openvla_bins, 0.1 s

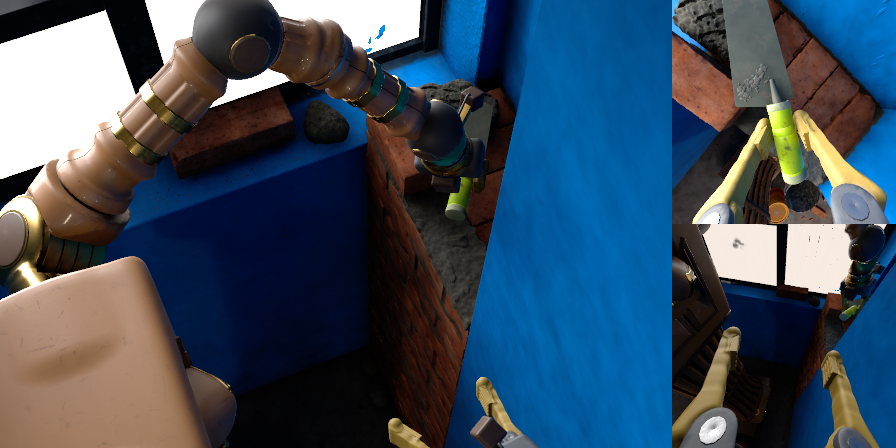R 118 208 1091, -48 -46 75, 87 -33 36, 100. L 181 -64 1406, 29 24 92, 94 9 -32, 25. Camera 1366, -3 -48 -88

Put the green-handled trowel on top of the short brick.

128 128 128 128 128 128 255 115 117 134 126 126 126 38
